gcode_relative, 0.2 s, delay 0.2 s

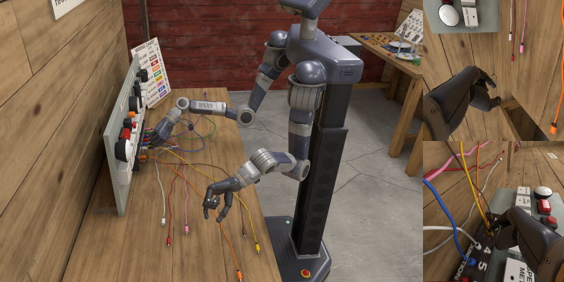R 672 -57 905, 77 0 -64, 0 100 0, 2, tips 15 34 124, 17 57 126, 7 45 63, -11 43 56, -22 42 51. L 421 488 971, 32 69 -64, -91 42 0, 13, tips 15 -27 124, 15 -67 125, 7 -44 74, -10 -40 66, -21 -39 60. Base. Camera 473 1276 1733, -5 -85 -52, -100 6 0

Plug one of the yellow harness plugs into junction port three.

T1 G91 G1 X0.3 Y0.6 Z0.1 A0.0 B0.0 C0.0 S0.0
T1 M100 (thumb) -0.4 -5.5 2.0
T1 M100 (index) -1.6 5.5 3.0
T2 G91 G1 X0.0 Y0.0 Z0.0 A0.0 B0.0 C0.0 S13.7
